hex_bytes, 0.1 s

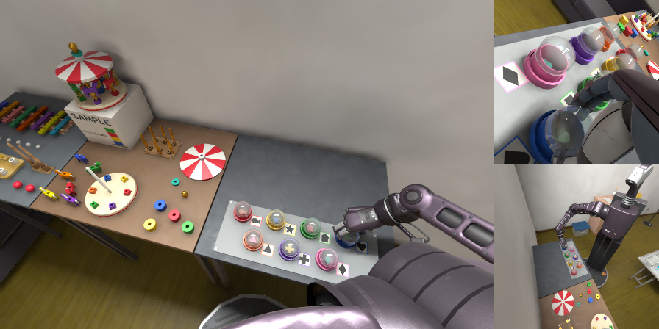R 281 639 222, 0 100 1, -100 0 -1, 39, tips 11 10 104, 20 63 105, 6 62 104, -9 36 47, -18 36 43. Base. Head -20 54. Camera 680, 0 81 59, 100 0 0

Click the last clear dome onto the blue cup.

7FC8077B27FB804837B3A800800800800800800800800800800800800800800800800800800800800
